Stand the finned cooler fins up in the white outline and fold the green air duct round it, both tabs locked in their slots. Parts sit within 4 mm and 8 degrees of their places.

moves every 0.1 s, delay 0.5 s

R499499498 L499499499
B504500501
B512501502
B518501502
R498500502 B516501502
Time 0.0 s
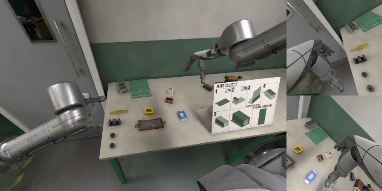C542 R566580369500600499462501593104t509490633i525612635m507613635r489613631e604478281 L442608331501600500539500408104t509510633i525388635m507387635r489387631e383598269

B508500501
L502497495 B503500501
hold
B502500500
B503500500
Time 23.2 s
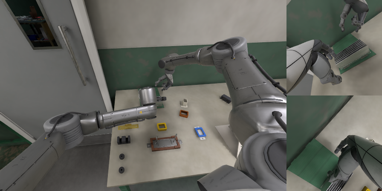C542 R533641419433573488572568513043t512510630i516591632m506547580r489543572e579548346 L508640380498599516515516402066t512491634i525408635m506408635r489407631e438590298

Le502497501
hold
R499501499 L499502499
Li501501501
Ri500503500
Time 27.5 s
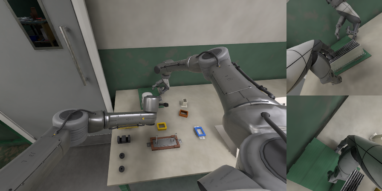C542 R529650423434574491574567511044t512510630i516595632m506547580r489543572e573555350 L511648384499597525515525404067t512491634i525407635m506408635r489407631e441588301

R493494498i501479497 Li502509502m500499501
R493494497 Li502510502
R493493497i501480498
R494492496
R494493496
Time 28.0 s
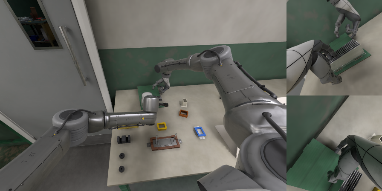C542 R529647422433574491573567511042t512510630i517591632m506547580r489543572e574553350 L511648384499597525515525404067t512491634i525407634m506409635r489407631e441588301

R493493496i500481498 Li502511501
R494493495
R494492494i500482498 Li502512501
R494493493 Lm500499501
R494493493i501484498
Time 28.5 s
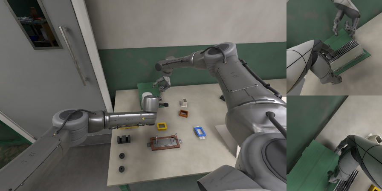C542 R529643421433574491573567511042t512510630i517590632m506547580r489543572e576550349 L511648384499597525515525404067t512491634i525406635m506408635r489407631e441588301

R494494493
R494494492i502485498 Li502513501
R494494492
R495494492i501486498
R494496494i501486498 Li502514501
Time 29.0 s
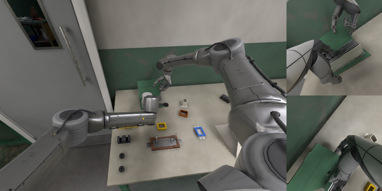C542 R530640419433574491573567511041t512510630i516588632m506547580r489543572e579547348 L511648384499597525515525404067t512491634i525406635m506408635r489407631e441588301

R494498497i501486498 Lm501499500
Ri501486498
Ri501486498
Ri501487498 Li501515500
R498501501500500501500 Lm500499500
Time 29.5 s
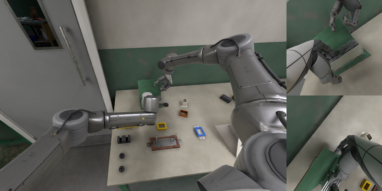C542 R530636415433574491573567511042t512510630i516589632m506547580r489543572e584542347 L511648384499597525515525404067t512491634i525406636m506408636r489407631e441588301

R505501504502499500500
R505507512506498500500i502488499
R501518522510497500500i500504501 Lm499499501
R495526528512496500500i499512502 Li500516500
R493528530514496500500i499512501
R491524526512497500500
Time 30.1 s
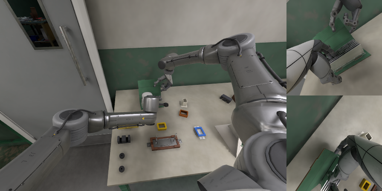C542 R531636415433574492573567512037t512510630i517580630m506547580r489543572e585542346 L511648384499597525515525404067t512491634i525407636m507408635r489407631e441588301

R490518520509499500500i500503500e483514504 Li501517500
R487508514506500500500
R483498509
R484489504
R487482501
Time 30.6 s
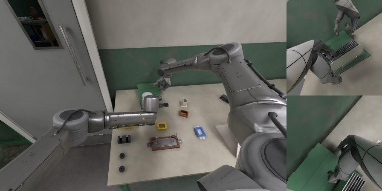C542 R530647427434575501572563529041t512510630i516589632m506547580r489543572e581550348 L512648384499597525515525404067t512491634i525407635m506408635r489407631e442588301

R493474498500501500500 Lm500498500
R498468496 Li500518499
R501465492498502501500
R502466487496502500500e511474496
R502470484493503497500e504474496 Lm500498501
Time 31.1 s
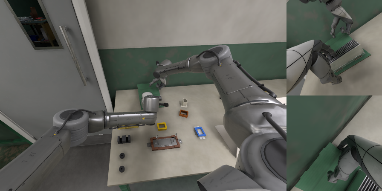C542 R522645432434575506572561534043t512510630i516591632m506547580r489543572e574552350 L512648384499597525515525404067t512491634i525407635m506408635r489407631e442588301

R501474481490504493500e495476498 Li500519500
R499481482490505489500e486481501
R497489486491504485500e476488504 Lm500497501
R496495488492503483500
R495497490493503482500 Li500520500
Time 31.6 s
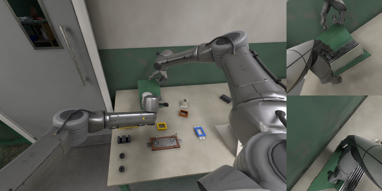C542 R522627427435576505574561527043t512510630i516591632m506547580r489543572e579538348 L511648385499597525515525404067t512491634i525407635m506408635r489407631e442588301

R496499490494502482500
R496501490494501482500
R496502491495501482500i499499500 Li500521500
R496505492495500482500
R496508493496500484500t500500501 Lm501497501
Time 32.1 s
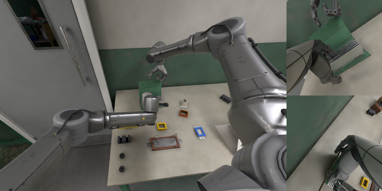C542 R522621418457590498589543513043t512510630i517591632m506547580r489543572e569532349 L512648385499597525515525404067t512491634i525407635m506408635r489407631e442588301

R497510494497501487500
R498505498498501491500 Li500522499
R500502499
Lm500497501
hold
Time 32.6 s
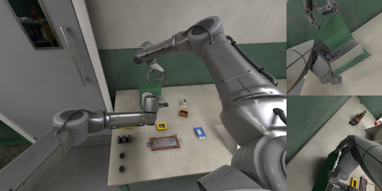C542 R521621414483598491598518511042t512511630i517591632m506547580r489543572e556532351 L512648385499597525515525404068t512491634i525406636m506407635r489407631e442588301

Li499522498
hold
R501502502i500501500 Li499523498
R501503502
R501504502
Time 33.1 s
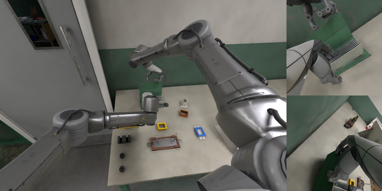C542 R521622412493599489599508509042t512511631i516590632m506547580r489543572e549535351 L512648384499597525515525404067t512491634i525407636m507408635r489407631e442588301

hold
Lm500496501
Li499523498
Ri500501500
R500501502500498501500t499497503i500505503 L499515499m500495501e506496502
R500502504499493502500t499494503i500510504 L499503500e503479508
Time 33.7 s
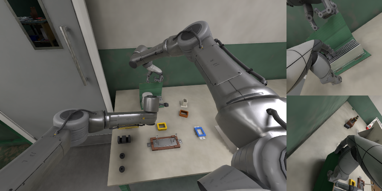C542 R521623413493599489599508509042t512511631i516591632m506547580r489543572e549535351 L512648385499597525515525404067t512491634i525407635m507409635r489407631e442588301

R500501505499488503500t498492502i500513503 L499492500e501471510
R500500505499485503500t498487500 L499482497i498520498e498474508
R500498504499483504500t498486499i500505500 L497472489i498511498m500492500e490479505
R499497503499483505500t498488499 L493466479i500488501m500501499e482481504
R499499503499482505500t499492499 L486464474498500500500i501481502m500504499e473481502
R499501504499482504500 L476465472497500500500i501482502e465480500
R498501504499482505500t500499500 L467468474495500499500i501490500e459480497
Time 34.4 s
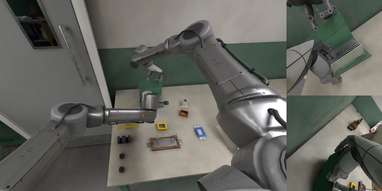C543 R521624413491599486597512522055t511504634i516603636m506547580r489543572e552533348 L511645383498598519515519403059t512491634i525423635m506407636r489407631e441578302

R498500503499482505500t500502500 L461471477494500499500e458481494
R498500501499482505500t500503501 L458472479494500500500e457479491
R497500500499483505500t500504501 L457472480494500500500
R496500499499483505500e507502500 L457473482493500499500
R496500499499482504500t500503500 L457474483493500499500
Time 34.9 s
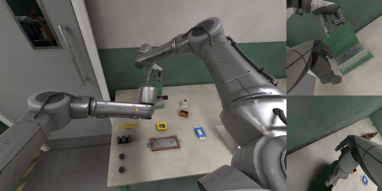C542 R521624416489597480584519551071t509490633i516606636m506547580r489543572e559532348 L504628372499599516514516402065t512491634i525410636m507407635r489407631e424567303

R495500498499482504500t500502500 L461476484494500500500
R496500498498482504500t500502499 L469481486496500500500
R497501497498482505500 L480487489497500500500
R496501496498482505500 L490493494e493494496
R495501495499482504500 Le499494500
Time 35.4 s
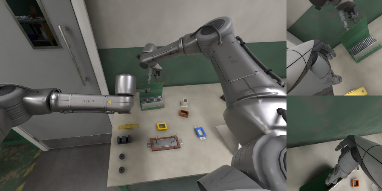C542 R520624417489596474564527572067t509494634i516606636m506547580r489543572e564532348 L484615362501600507515507401067t512491634i525408635m507408635r489407631e405559298

R494500493499482502500t500498500
R494501490499482501500e502502500
R493500490499482502500t499497500
R494501489499483502500
R495503486499484501500
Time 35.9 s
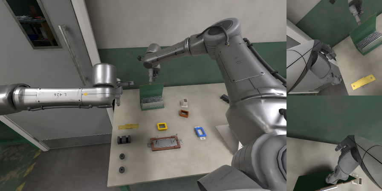C542 R518624415492594467530534589063t510498633i516606636m506547580r489543572e571533347 L471607356501600500514500401067t512491634i525408635m507408635r489407631e393552291

R495504482500485501500
R496506479500488501500
R499508477500492501500
R501511476
R503515478e505503499
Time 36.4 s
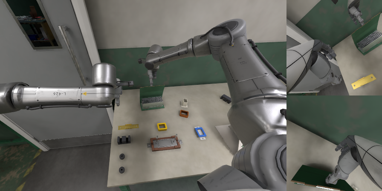C542 R516625411500593464502536593065t510496634i516606636m506547580r489543572e574533347 L471607356501600500514500401067t512491634i525408635m507408635r489407631e393551291

R503520481
R503522485502500500500t500501501
R502523490504500500500
R501522495506501501500t500503501
R500519500511500502500
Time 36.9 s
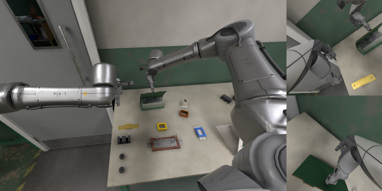C542 R515629401506593465484536592066t510495633i516606636m506547580r489543572e580533345 L470607356501600500514500401067t512491634i525408635m507408635r489407631e393551291

R499516502515500503500t501505500
R500514501516500503500
R500512500515500503500t501505500
R500509499513500503500t501507501e510519498
R500512498510500502500t501510502
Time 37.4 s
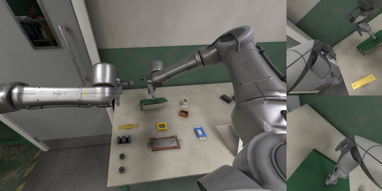C542 R516642395506595471484530594067t509493634i516606636m506547580r489543572e583540345 L470607356501600500514500401067t512491634i525408635m507408635r489407631e393551291

Rt501511502
R501515499505501501500t502513502
Rt502516503
R501514499506501501500t502517503
Rt503518503
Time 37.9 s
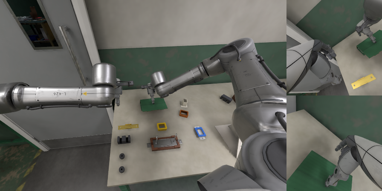C542 R516646398502600492483508598070t509490632i516606636m506547580r489543572e588547345 L470607357501600500514500401067t512491634i525408635m507408635r489407631e392552292

Rt503520503
Rt503521503
Rt503521503
Rt503522502
Rt503523502 L499500501
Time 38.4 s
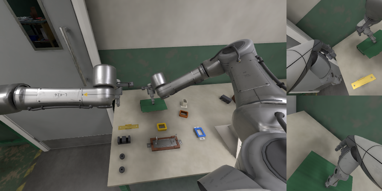C542 R516646398502600493482507598072t509489632i516606636m506547580r489543572e588547345 L470608357501600500514500401067t512491634i525408635m507408635r489407631e393552293

hold
Rt503523502
hold
R501514500t503523502
R500502502502501500500
R500489504497501499500
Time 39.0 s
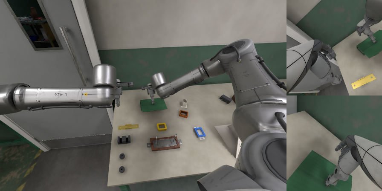C542 R516646398502600492482508598069t509492633i516606636m506547580r489543572e588547345 L470608357501600500514500401067t512491634i525408635m507408635r489407631e392552293

R499476506496501499500
R499468504495501499500t500504501
R500472496494501499500t499497501
R501481490493500499500t498492500e493482500
R502496485493500499500t498489500
R502508482494500499500t498488499
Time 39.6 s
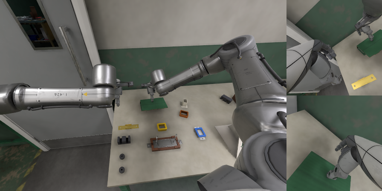C542 R516641398503599485482515597047t512513635i516606636m506547580r489543572e587541343 L470608356501600500515499401067t512491634i525408635m507408635r489407631e393552291

R503516482496500499500t498489498
R502517485498500499500t499491498
R501512490t499493498
Rt499495499
hold
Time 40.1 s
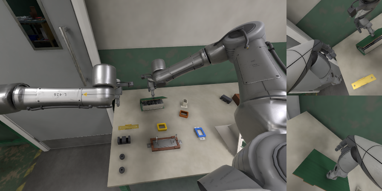C542 R517635394504596474483527595054t511506636i516606636m506547580r489543572e586534343 L470608356501600500514500401067t512491634i525408635m507408635r489407631e392552291

hold
hold
hold
R499498498t500501500
R499497497
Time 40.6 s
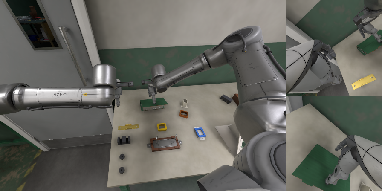C542 R518641389505596471483530594066t509494633i516606636m506547580r489543572e587537343 L470608356501600500514500401067t512491634i525408635m507408635r489407631e392552291

R499498497t500501500
Rt500501500
Rt500501500
hold
R500502498502500500500t500501500
R501509495506500501500
R501516493509500501500t500502501
R501519493509500502500
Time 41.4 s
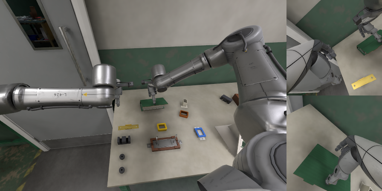C542 R517640388505596471483530594066t510495633i516606636m506547580r489543572e587537343 L470608356501600500514500401067t512491634i525408635m507408635r489407631e392552291

R500519495508500502500e504521500
R499516497508500502500e503520500
R499514499508500502500t500502500e501520500
R499511502507500501500
R499510504506500501500t501506501
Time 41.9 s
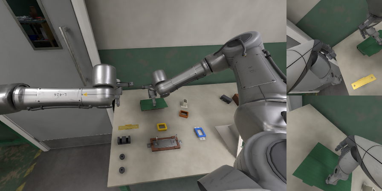C542 R518645387504598479483521596066t510495633i516606636m506547580r489543572e589541343 L470608356501600500514500401067t512491634i525408635m507408635r489407631e392552291

R498510506504500501500t501507502
R498507507t501507502
Rt501508502
R500505501501500500500t501509502
Rt501510502
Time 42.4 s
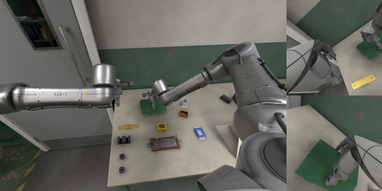C542 R517652388502600491483509598068t509492633i516606636m506547580r489543572e591549343 L470608356501600500514500401067t512491634i525408635m507408635r489407631e392552292

Rm500501503
hold
Rt501510502
Rt501506501
R501503499500500500500t500502501i500496500m500501502
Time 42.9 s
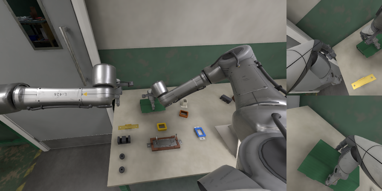C542 R517653390501600495483505598068t509492633i516606636m506546578r489543572e590552344 L470608357501600500514500401067t512491634i525408635m507408635r489407631e392552292

R502501499501500501500i500492500
R502499498502500501500t500502501i500490500
R501498497503500501500t500504501i500496500m500500501
R501497496503500500500t500510502i500498501m500500499r500501498
R500497496502500500500t500510502m500500497r500501497
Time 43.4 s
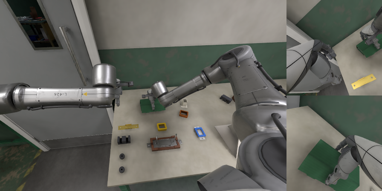C542 R517653390501600496483504598067t509493633i516605636m507547579r489543572e591552344 L470608357501600500514500401067t512491634i525408635m507408635r489407631e392552292

R500498498t501511501i501497500m500500497
R500498500500500500500t500509501r500500498
R499496502498500500500t500508501i500496500m500500498
R499494504495500499500t500507501r500500499
R499493505493500498500t500508500i500496500
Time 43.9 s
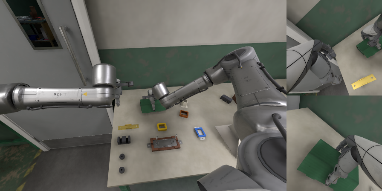C542 R517652389501600499483501598062t509494634i516597636m507547580r489544571e592553342 L470608356501600500514500401067t512491634i525408635m507408635r489407631e392552291

R498493506493500498500t500508500
R498495507493500499500t500507501
R499497507492500499500t500509501i500496500e486488505
R499498506493500499500t500509501e483490506
R499498505495500499500t500509500
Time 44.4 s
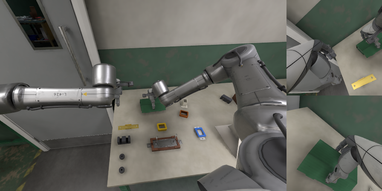C542 R517651390501600494483506598058t510497634i516595636m507547576r489544568e592551342 L470608356501600500514500401067t512491634i525408635m507408635r489407631e392552291

R499499502497500499500t500508500
Rt500507500
R500499500t500508500i500496500
Rt500508501
R500499499501500500500t500508501
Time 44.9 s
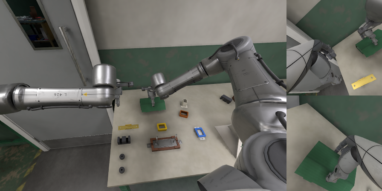C542 R517650393503598481483520597053t510501634i516591636m507547576r489544568e586545344 L470608356501600500514500401067t512491634i525408635m507408635r489407631e393552291

R500502498504500500500t500508501
R500505497508501501500t500508500
R501506496510501502500t500509500
R501509495511500502500t500509500
R501509495512500502500t500509501
R501508495511500502500t500509501
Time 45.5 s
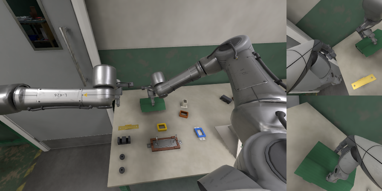C542 R517650393504598479483521596051t511502634i516591636m507547576r489544568e585544345 L470609356501600500514500401067t512491634i525408635m507408635r489407631e393552291

R501507495509500502500t500509501
R500505496507500502500t500509501i501495500
R500504497t499509501i501493500r500500499
Rt499509500i501491500m500500499
Rt499510500i501489500
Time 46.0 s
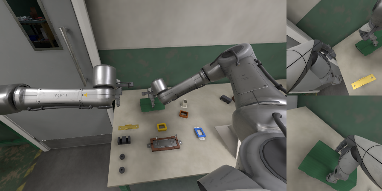C542 R517652392501600498484502599051t511502634i516591636m507547576r489544568e591553343 L470609357501600500514500401067t512491634i525408635m507408635r489407631e393553292

Rt499511500i501488500m500500498r500500499
Rt499513500i501486499
Rt499514500i501485499r500501498
Rt499516500i501484499m500500499
Rt499517500i501483499
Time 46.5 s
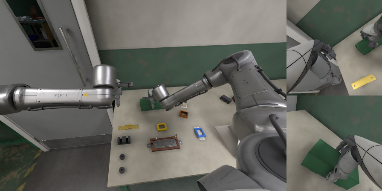C542 R517653392499600506484494599049t511504634i517592636m507547575r489544567e593556342 L470609356501600500514500401067t512491634i525408635m507408635r489407631e392552292

Rt499518499i501482498m500500499r500500499
R500500498497500499500t499519499i502481498m500500499
R500498498493500498500t499520499i502480498m500500498r500500499
R499497499491500498500t499520498i502480494
R499496498491499499500t499521498i502478494r500501499e489485505 Le500501501
R500495498492500499500t498521498i501480494r500501499
R500492500493500498500t498521497i501482494m500501499
R499492500494500499500t498523497r500500499
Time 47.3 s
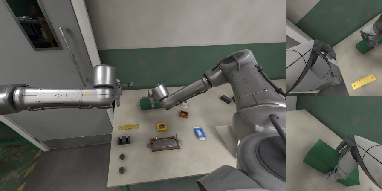C542 R517653392500600503484497599044t512508634i517589635m507547573r489545564e593555342 L470609356501600500514500401067t512491634i525408635m507408635r489407631e392552291

R498493499496500499500t498524497i502481494m500501498r500500499
R499494499497500499500t498525496i502480494r500500498
R499495499498500499500t498526496i502479494
Rt498528495i502478494m500500499
R500499499499500500500t498529495i503478494
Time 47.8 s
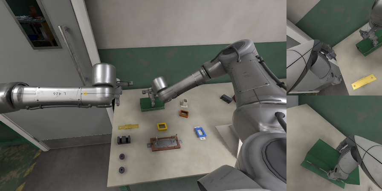C542 R517650391502599486484514598038t512512634i517583632m507548571r489546563e588546343 L470607356501600500515500401067t512491634i525408635m507408635r489407631e392551291

Rt498528495r500501499
Rt498528495m500500499
Rt497528495
Rt497528495
Rt497528495
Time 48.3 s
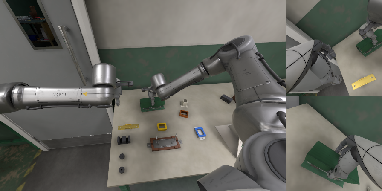C542 R517649391503599483484517597037t512512634i517582631m507549569r489546561e587544344 L470607356501600500514500401067t512491634i525408635m507408635r489407631e392551291

Rt497528495
Rt497528495
R499501499502499500500t497528495
R499502499505499501500t497528495
R499502499506500501500t497528495i502479495
R499503500506500501500t497529495
R500503501506500501500t497529494i502480495
R500504500506500501500t497529495
R500504500505500501500t497529494
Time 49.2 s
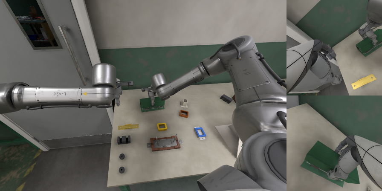C542 R517649391503599485484515597037t512512634i518582631m507549568r489547560e588546344 L470607356501600500514500401067t512491634i525408635m507408635r489407631e392551291

R500504500504500501500t497529495
Rt497530495
Rt496530495
R500503500t496530495
Rt496530495
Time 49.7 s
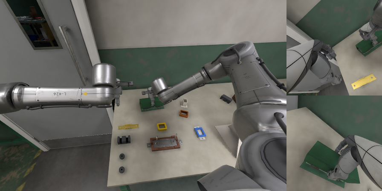C542 R517650392501600495484505599037t512511633i518582631m507549568r489547560e590549344 L470607357501600500514500401067t512491634i525408635m507408635r489407631e392551292

Ri502481496m499497502
Rm498500506
Rm498500506
Rm499500507
Rm500501507
Rm500500506
Rm500500505
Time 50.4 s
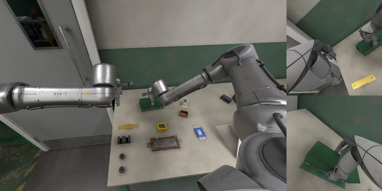C542 R517650392500600498484502599037t512511633i518581631m506548568r489547560e591550343 L470608357501600500514500401067t512491634i525408635m507408635r489407631e392551292

Rm500498504
hold
hold
Rt503517499i501488498m500499501
R500504499m500499501
